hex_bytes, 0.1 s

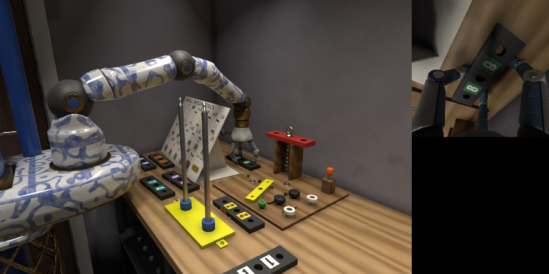R 142 415 1065, 1 100 2, 86 -1 51, 77, tips 0 -29 147, 52 33 149, -38 31 147. Base. Camera 431, -1 28 96, 100 3 0

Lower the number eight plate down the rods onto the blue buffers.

8017F67F2800800800903800800800800800800800800800800800800
